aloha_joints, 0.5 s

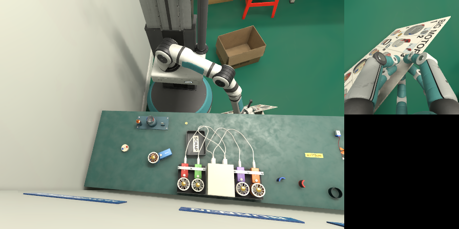R joints -70 90 71 93 37 -30, 124 615 259, -46 48 -74, 88 33 -33, 21, tips 0 -19 147, 19 -6 147, 11 16 148, -10 14 147, -18 -6 147. Torso joints 386. Base. Camera 775 255 1681, -36 -18 -92, -16 98 -13
[-1.221, 1.567, 1.234, 1.625, 0.644, -0.531, 0.13, 0.000, -0.019, 0.147, 0.019, -0.006, 0.147, 0.011, 0.016, 0.148, -0.010, 0.014, 0.147, -0.018, -0.006, 0.147, 0.386, 0.000, 0.000, 0.000]

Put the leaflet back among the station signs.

[-1.220, 1.568, 1.232, 1.622, 0.645, -0.528, 0.07, 0.000, -0.009, 0.147, 0.009, -0.003, 0.147, 0.010, 0.015, 0.147, -0.008, 0.011, 0.147, -0.008, -0.003, 0.146, 0.386, 0.000, 0.000, 0.000]
